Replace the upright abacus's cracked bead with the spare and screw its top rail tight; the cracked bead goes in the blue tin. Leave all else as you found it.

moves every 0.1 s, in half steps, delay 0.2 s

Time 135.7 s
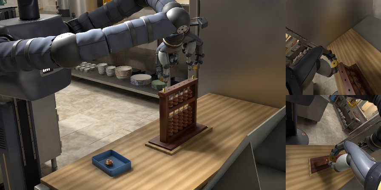C519 R509588534500600500483500598021t515529624i524565625m507565626r490543555l478542550e442555493 L537588567501600500436500423020t515472624i524437625m506436625r490458556l478458551e497531624

R496530500 L500530504500500502500
R498530500 L502530504
R500522500 L500522502
R500518500 L498518500
R498516500500502500500 L498514500500502500500
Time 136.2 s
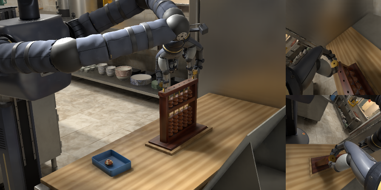C519 R509593534500600500483500598021t515529624i524565625m507565626r490543555l478542550e442558492 L538593568500600500436500423020t515472624i524437625m506436625r490458556l478458551e498533624

R498510500500518500500 L500508500500518500500
R500502500500542500500e470494455 L500502500500542500500
R498500498500572500500 L500500502498572500500e498490566
R498500498500596500500t501511497i499495498m499493497 L500500502498596500500
R498500500500600500500t501512497e438456440 L500500502500600500500
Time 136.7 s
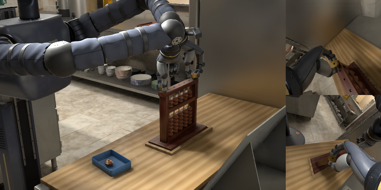C519 R509596534500600500505500600021t515529624i524564625m507565626r490543555l478542550e439559486 L537596567499600500420500439020t515472624i524437625m506437625r490458556l478458551e499534627

R500500500500594500500t502513497i499494498m499492497e447432464 L500500502500594500500t500485496m499505499r500499500
R500500498500590498500 L500500504498588500500
R498500498500584498500 L500500504498584500500e493528576
R498500500500580498500 L502502504498580500500
R500500500500580500500e493418540 L502502504500578500500
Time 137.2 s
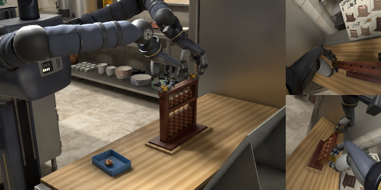C519 R508597534500600499575501566020t514530624i524565625m506565625r490543555l478542550e425546474 L537596568499600500401499515020t516471624i524436625m506437625r490457556l478458551e498537651

R500500500500580500500 L502500504500580500500t498487496i498508497
R500500500500580500500 L502502504498580500500e499532530
R500500500498582500500t500507498i499495499m501494498 L504502504498580500500
R500500500498584500500 L504500502500582500500e514552500
R500500500500586500500 L504500502500584502500e522574485
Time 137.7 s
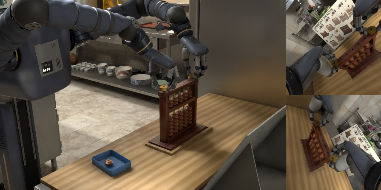C519 R508597534500600501600500491020t515530624i524565625m506565625r490543555l478542550e424527484 L537596568500600500444500583020t517470624i524435625m505436626r490457556l478458551e496545663

R500502500500592500500 L504500504500592502500e527578463
R500500500500600500500e550516570 L504502504500598502500t497488497i499509498m501507498
R500500500500606500500e564558548 L504502502500606502500
R500502500500602502500e565580538 L504502500500602502500
R498502498498564502500t500511497e541558523 L502502500500566502500e514514429
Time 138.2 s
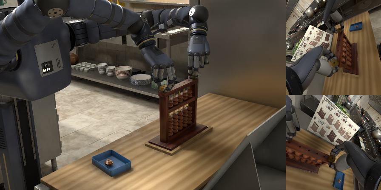C519 R508596535501600500557500418021t515529624i524565625m507565625r490543555l478542550e433522503 L538596568501600500525500597020t516469624i524434625m506435626r490457556l478458551e502560656

R496500498498522502500t501513497i499495499m499494498
R496500498t501515496
L500502502502500502500
Rt500514496i498494498 Lm499509496
Ri498493498
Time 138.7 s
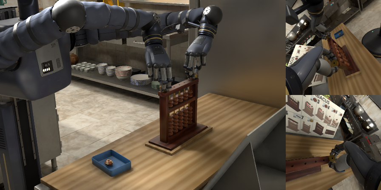C519 R508597535500600500521500402021t515529624i524565625m506564625r490543555l478542550e442534508 L538596568500600499561500579020t515470624i524435626m507435626r490457556l478458551e505563643

R500500500500500500500 L500500500500500500500
hold
hold
hold
R500500500500500500500 L500500500500500500500
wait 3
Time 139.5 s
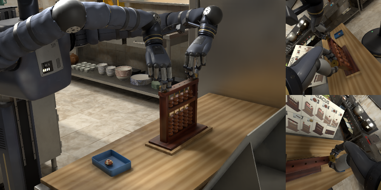C519 R509597535500600500521500402020t515529624i524565625m506564625r490543555l478542550e442534509 L538596568500600499561501579020t514470624i524436625m506436626r490457556l478458551e505563643

Rt499512497 Lt500489496m500507497
R498500498500504500500t500506498i500497499m500497499 L500500500502506502500t500495499i499504499m500504499
R496502496500502500500t500499500i500501500m500501500e504516488 L502502502504502502500t500501500i500499500m500499500
R498502494500460502500t500499500i500502500m500502500e490530442 L502502502504458502500t500502500i500498500m500498500
R498502494500412502500t500498500i500503500m500503500 L500502502502412500500t500503500i500497500m500497500
R498500496500396498500t500497500i500504500m500504500 L498500502500396500500t500504500i500497500m500497500
R498498498500396498500t500496500i500505500m500506500r500498502l500499502 L496498502498396500500t500506500i500495499m500495499r500502502l500501502e475480581
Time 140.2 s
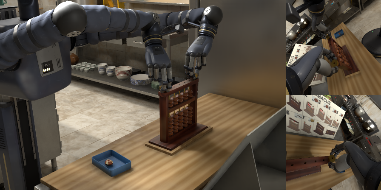C519 R508597535500600500523500403023t515528624i524566625m506565625r490543555l478542550e442537504 L538597568500600500560500580022t515471624i524434626m506434626r490457556l478458551e505563645

R498498500502400500500r500499504l500499503 L498500500498402500500i499496499r500503504l500501503
R500498498502406500500r500498507l501498506 L498500498498408500500r500502507l501502506
R500500498502410498500l501499503e458528437 L498500498500412500500i499500500l501501504
R500500498500410498500r500500504l501498504 L498500498500412500500r500500504
R500500500500410500500r500500502l501499503 L498500498500412500500t501500500m501500500r500500502l500500502
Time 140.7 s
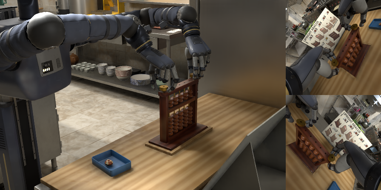C519 R508597534499600500591501460034t515522624i524571625m506571625r490542558l478541553e431541482 L538597568500600501472499596035t514478624i524428625m506428625r490459559l478459553e499558663

R500500500502412500500r500500502 L500500498500412500500r500500502
R502500498502414498500r500500502l500500502 L502500498500414500500r500500502l500500502
R502498498502414498500r500500502 L500500498500414498500
R502498498502410500500r500499501l500500501e528586511 L500500498502410500500r500500501
R502500500500402500500r500499501e547602534 L500502500502404500500l501500501
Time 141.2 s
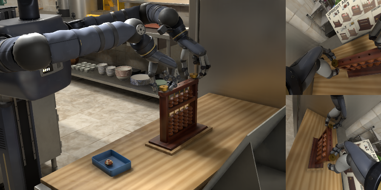C519 R508597534499600499592501540035t515522624i524572625m506572625r490541564l479539558e425552472 L538597568499600500411499545035t515478624i523428625m507428625r490460565l478460558e500553658

R502504498500396500500t500509500i500492500m500492500 L502502498502396500500t500492500i501507500m500508500l501501501
R502502498500390500500t500512500i500489500m500488500 L500502498502390502500t500489500i501511500m500512500e500466396
R500500502500408500500t500507500i500496500m500494500 L496502500502410502500t500489500i500511500m500512500e491454412
R496500500500448500500t500501499i499500499m500501499r500500499 L498496502502448500500t501499499i499498500m500498499e490466448
R496500498498504500500t501505497i499500498m500500497r500500497l500500498 L498498500502502500500t502493497i499497499m499498498r500500498l500500498e490470496
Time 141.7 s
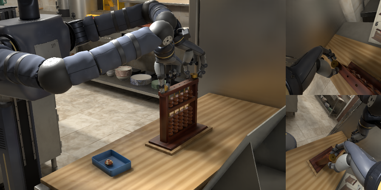C519 R508597533500600500526500597029t515526625i524569626m506569626r490540566l479539559e437569483 L538597568500600499409500459029t515475624i524431625m507432625r490460566l479461559e503547635

R498500498498564500500t502511496i499497499m500496497l501500497 L498500500500562502500t503487496i499500499m499500498r500500497e492478550
R498500498498598500500t501508497i499496499r500500497 L498498502500596502500t502486496i499503498m499503498l501500497
R498498500500602498500t501507498i499495499m500494498r500500497l501501497 L500498504500602500500t501486497i499506499m500505499r500500497l501499497
R500498500500600498500m500493498r500500497 L502498504500598500500t499487497m500505499r500500497
R500498500500598498500t501508498i499491498m500491498r500500497l500500498 L502498504500596500500i500507499l500500498
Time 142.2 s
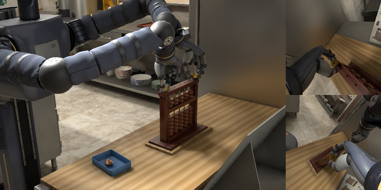C519 R508597533499600500524500597021t515532623i524568625m506569625r490540563l479539557e434569479 L538597567500600500410500457022t516472624i523434625m506435624r490460564l479461558e501541639

R498498500500594498500r500500497l500500498 L500498502500594500500t498487496r500500497l500500498
R498498500500592498500i499492498l500500498 L500498504498592500500m500505498l500500498
R500498498500592498500r500501497l500501498 L502498504498592502500t497488496r500499497l500499498
R500498498500592498500t501510497l500501498 L502498502500590500500t497487496i499508498m500507498l500499498e493522532
R500498498500590498500 L502498502498588500500
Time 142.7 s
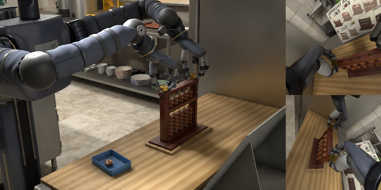C519 R508597534499600500594501534021t515531623i524566625m506567625r490540559l479540553e427562472 L538597568500600501414500551020t517470624i524434625m506436624r490460559l479460554e498549660

R500498498498588500500t500509498i499494499m500495498r499501499l500501499 L502498502498586500500r500499498l500499499
R500498498498588500500t499507498 L504498502498590500500e517554479
R500498498498594500500t498505499i499495499m500497499r499502499 L504498500500594500500e525566457
R500500498500600500500t498506498e547474576 L504500502500600502500r500499499l500499499
R498500500500606500500e539444591 L502500502500606502500
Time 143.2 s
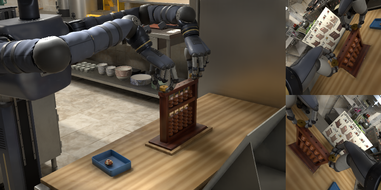C519 R508597534500600500592501461021t516531623i524566625m506566625r490541556l478541551e435554482 L538597568500600501471499596020t516470624i524434625m506436625r490459557l478459552e499557662

R498500498498590500500t500504499i499498500m500499500e531452583 L502498502498594502500t499493499i499505499m500504499
R500498498498554500500t501501500i500501500m500501500r500499500 L502500502498558502500t500499500i500501500m500501500r500501500l500501501
R500498498500502502500t502500500i500502500m500502500 L502500500500504500500t500502500i500499500m500499500
R500500498500442502500t502499500i501503500m500504500e477490457 L500500500500444500500t500503500i500498500m500498500
R498500500500404500500t501498500i500504500m500505500 L500500502500406500500t500504500i500497500m500497500
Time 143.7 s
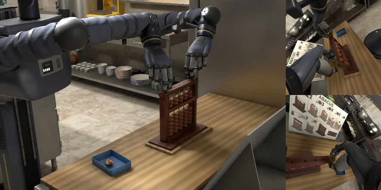C519 R508597534500600500527500404023t514528624i524566625m506565625r490543556l478541551e444546501 L538597568500600500556500583021t516469624i524433626m506434626r490458556l478458551e505564644

R496500500500396500500 L498498502500398500500t500505500i500496499m500495499r500500502l501500501
R498500500502400500500t500499500e449510422 L496498500498402500500t500505500i499497499r500499504l500500503
R500500500502404500500t500498500i500501500r500500503l501498502 L498498498498408498500m500497500r500501505l501501503
R500500500502406498500t499497500i500501500r500499504l501498505 L498498498498410500500t500503500i499500500l501503504e489474522
R498500500502408498500m500501500r500499507l501498505 L498500498498410500500r500503504l501502503
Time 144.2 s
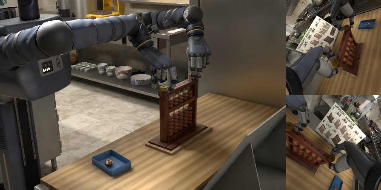C519 R508597534499600499580500440030t516525624i524570625m506570625r490542556l478541551e435546485 L538597569500600501493499600030t516475624i525428625m506430625r490459557l478459552e500562661

R498500500502406498500l500499503e465524457 L500500498500408500500l501501503
R500500500502406498500r500500504l500500502 L500500498500408500500r500500502e513494464
R502498500502408498500t500499500l500500502 L500498498500408500500r500500502l500500502
R502498500502408500500r500500502 L500500498500410500500r500499501
R502498500502408500500r500500502l500500502e524568513 L502500498502408500500r500499501e514468427
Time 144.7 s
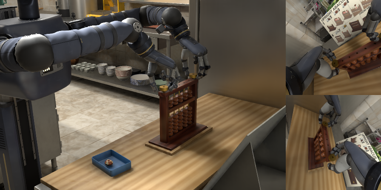C519 R508597534499600499595501531034t515523624i524571625m506572625r490541563l478539556e426553472 L538597568500600500416500554035t515478624i524428625m506428625r490461564l479461558e500557660

R502500500502404498500e545584534 L500502498502404500500r500499501l500500501
R500502498500400498500t500507500i500493500m500494500 L500500498502400500500t500494500i500506500m500508500
R500502500500394500500t500511500i500489500m500489500l501500501 L500502500502394502500t500489500i500511500m500512500e502466398
R502500502500408500500t500511500i500489500m500492500 L498500500502408502500i500511501m500511500e491448412
R500500502500444500500t500499500i499501500m500501500 L498496502502444500500t500503500i500504500e490460446
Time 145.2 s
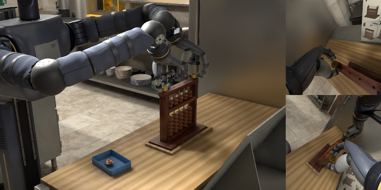C519 R508597533500600500537500593033t515523624i524570625m506571625r490541566l478539559e433569478 L538597568501600499405500470033t515477624i524429625m506429625r491460565l479461559e504552641

R498500498498498500500t500504498i499501499m500501499r500500498l500501498 L498498500502496502500t501498499m500502499e492472492
R500500498498558500500t501510496i498498498m500497498r500500497l501500497 L500500500502556502500t502491498i500501499m500504498l500499499e494480546
R498500498498596500500t501512496i499495498m500495498e443516426 L498500500500594502500t502484496i499505498m500506497r500500497l501500498e498492544
R496498500500606498500t501508498i499495499m500496498r500500497l501500497 L496498502500604502500t501483496i499506498m500507497l501500497e497520596
R500498500500602498500i499494498m500495498r500500497 L500498504498604500500t499483496i499507498m500508497l501500497
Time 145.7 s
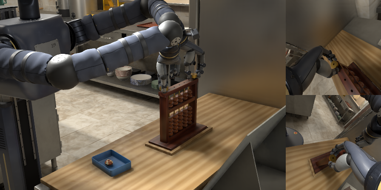C519 R509597533499600500512500599023t515530623i524567625m506568625r490541564l479539558e438568484 L538597568500600500415500447023t515475624i524437625m506438626r491460566l479461559e502543634

R500498500500598498500t501507498l500500498 L502498504498598500500r499500497
R500498500502596498500t501511497i499491498m500492498r500500497l500500498 L500498504498594500500l500500498e485522577
R500498500502594498500l500500498e496472498 L500498504498592500500t497484496r500500497l500500498
R500496500500594500500r500501497l500501498 L502498504500592500500
R500498500498592500500r500501497l500501498 L504498504500592502500m499509496r500499497l500499498
